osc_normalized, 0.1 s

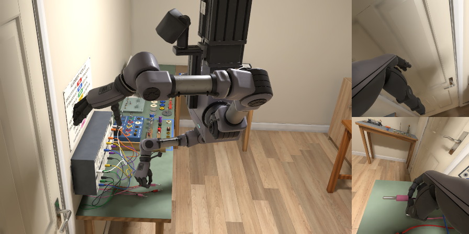R 257 -179 894, -26 18 -95, 65 76 -4, 0, tips 14 37 108, 21 52 109, 5 44 68, -11 40 60, -27 38 55. L 503 367 1621, 13 -18 -98, -98 15 -16, 96, tips 15 12 123, 26 -105 124, 5 -106 125, -16 -106 122, -40 -102 103. Base. Camera 514 1278 2103, -23 -86 -47, -97 24 4

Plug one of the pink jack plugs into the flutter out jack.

[-0.011, -0.054, 0.046, 0.063, 0.126, -0.183, 0.99, -0.001, 0.010, -0.004, -0.003, -0.008, -0.004, 0.000, 0.000, -0.006, 0.000, 0.003, -0.006, 0.000, 0.006, -0.008, 0.000, 0.000, 0.000, 0.000, 0.000, 0.000, -1.00, 0.000, 0.000, 0.000, 0.000, 0.000, 0.000, 0.000, 0.000, 0.000, 0.000, 0.000, 0.000, 0.000, 0.000, 0.000, 0.000, 0.000, 0.000]
